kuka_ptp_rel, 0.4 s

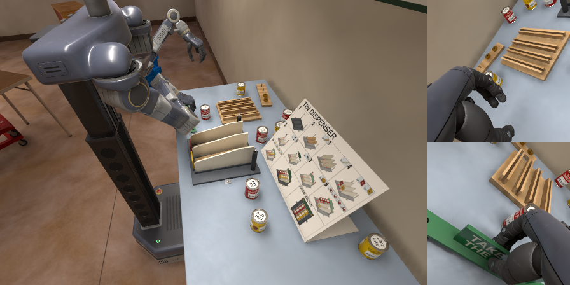R joints -49 42 -62 72 -1 -100 98, 238 230 37, 1 0 -100, 100 6 1, 1, tips 15 38 124, 24 54 126, 7 54 126, -10 41 57, -22 42 52. L joints 100 52 -50 105 82 -103 -39, 330 439 240, 0 0 -100, -87 49 0, 34, tips 15 -22 125, 23 -71 125, 6 -71 126, -10 -40 66, -21 -39 60. Torso joints 672. Base. Camera 247 -748 720, 9 71 -69, 98 -17 -5

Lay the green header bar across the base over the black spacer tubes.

R: PTP_REL {A1 3.49, A2 4.84, A3 1.23, A4 10.43, A5 3.13, A6 -10.91, A7 -4.38}
R: GRIP(0.0)
R: SET_ring({ring_x -0.9, ring_y 1.0, ring_z -0.9})
L: PTP_REL {A1 -0.04, A2 0.04, A3 0.01, A4 0.04, A5 0.02, A6 0.00, A7 0.09}
L: GRIP(34.1)
